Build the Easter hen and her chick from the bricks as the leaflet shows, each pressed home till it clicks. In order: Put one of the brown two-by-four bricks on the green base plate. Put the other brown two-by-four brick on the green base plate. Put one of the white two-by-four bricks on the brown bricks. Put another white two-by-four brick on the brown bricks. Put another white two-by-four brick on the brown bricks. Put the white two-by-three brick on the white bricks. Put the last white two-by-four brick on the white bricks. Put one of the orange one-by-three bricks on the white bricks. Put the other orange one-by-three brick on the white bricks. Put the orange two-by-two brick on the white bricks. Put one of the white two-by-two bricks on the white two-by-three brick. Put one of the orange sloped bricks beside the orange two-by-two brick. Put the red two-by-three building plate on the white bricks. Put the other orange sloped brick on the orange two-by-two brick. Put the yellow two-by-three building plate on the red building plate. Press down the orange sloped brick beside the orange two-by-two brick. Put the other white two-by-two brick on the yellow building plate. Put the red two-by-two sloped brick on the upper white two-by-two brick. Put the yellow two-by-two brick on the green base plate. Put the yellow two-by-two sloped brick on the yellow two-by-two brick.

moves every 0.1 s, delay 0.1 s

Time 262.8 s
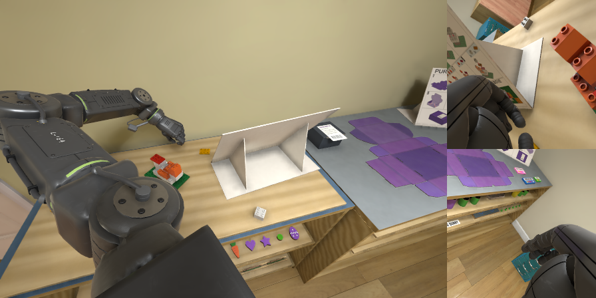C542 R644559224500600500581500558081t513490603i518589604m503590605r489590602l476588586e585514146 L455613382511597522409501541001t514472590i515453592m505463563r491466555l482467550e412546318 E555542

Lt500496500i501505499
L501498499500499500500t500503500i499493500
L504496502499498500500t500510501i498485500
L511496507498494501500t499515500i497481500
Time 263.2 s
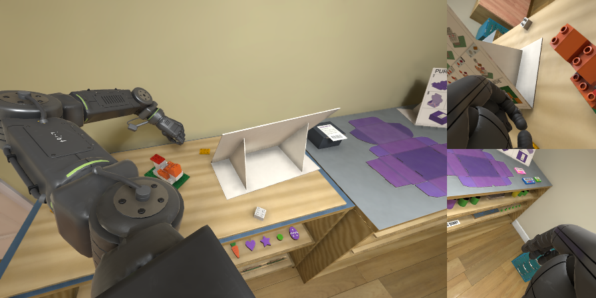C542 R644559224500600500581500558081t513490603i518589604m503590605r489590602l476588586e585514146 L456612382511597522409501540005t514474591i515449592m505463563r491466555l482467550e412546318 E555542

L523502516496489502500t498516501i497482499
L534512525493484503500t498514502i498486502
L544524532491479503500t499509502
L548532535490477503500i500496502
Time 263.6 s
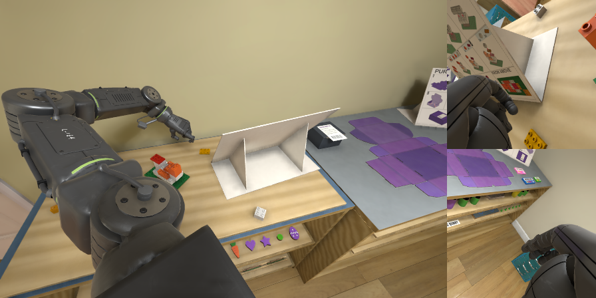C542 R644559224500600500581500558081t513490603i518589604m503590605r489590602l476588586e585514146 L465615389506598517404501527032t512491593i512430593m505463563r491466555l482467550e417548325 E555542

L545536533491478502500
L538535527493482502500t500501500
L526529518496487501500
L516522511498492501500
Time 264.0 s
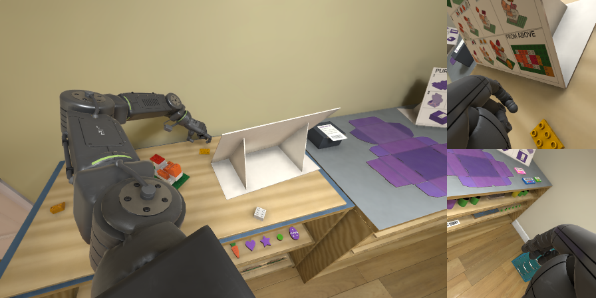C542 R644559224500600500581500558081t513490603i518589604m503590605r489590602l476588586e584514146 L477626398501600508400500506035t513493593i513428594m505463563r491466555l482467550e428554336 E555542

hold
L503506502500498500500
hold
hold
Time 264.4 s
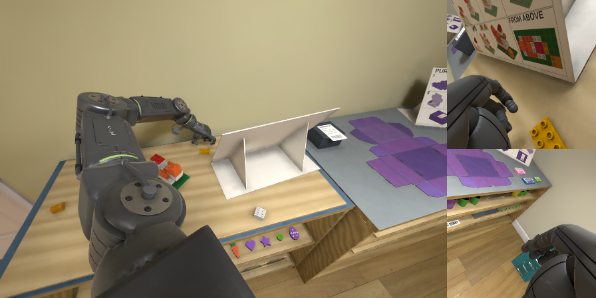C542 R644559224500600500581500558081t513490603i518589604m503590605r489590602l476588586e585514146 L479630400500600507400500502035t513493593i513428594m505463563r491466555l482467550e430556338 E555542

hold
L499504499
L499509499
L498517499
L498522499
